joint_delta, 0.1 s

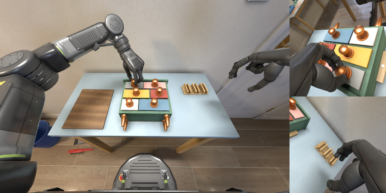R joints 147 88 -106 123 99 -82 19, 381 -345 230, 0 0 -100, 94 33 0, 55, tips 15 12 125, 24 81 125, 6 82 125, -10 40 66, -22 39 59. L joints 101 23 -84 70 128 -93 -82, 488 54 135, 0 -1 -100, 69 73 -1, 18, tips 19 -30 124, 23 -64 125, 5 -62 125, -10 -43 56, -22 -42 51. Torso joints 212. Base. Head 0 46. Camera 133 -1 469, 60 0 -80, 0 -100 0

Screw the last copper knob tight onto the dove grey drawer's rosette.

R499500499501499501500501t500499500i500500500m500500500r500500500l500501500 L500436500421491383350485t497466485i497519493m501514494r500501500l501501501 B500500500
